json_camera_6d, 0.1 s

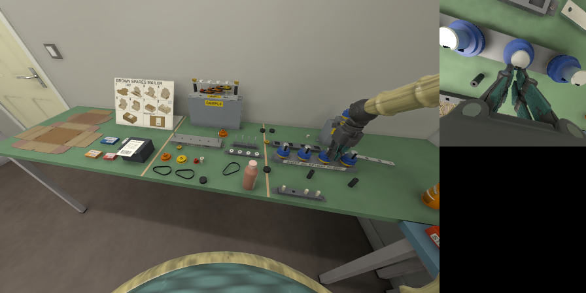R 539 43 696, 0 76 65, 98 12 -15, 8. Base. Camera 1455, 0 -76 -65
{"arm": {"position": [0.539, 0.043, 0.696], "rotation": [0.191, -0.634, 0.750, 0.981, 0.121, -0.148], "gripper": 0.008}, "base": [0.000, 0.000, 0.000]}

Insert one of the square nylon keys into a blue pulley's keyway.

{"arm": {"position": [0.539, 0.044, 0.698], "rotation": [0.191, -0.634, 0.750, 0.982, 0.122, -0.147], "gripper": 0.007}, "base": [0.000, 0.000, 0.000]}
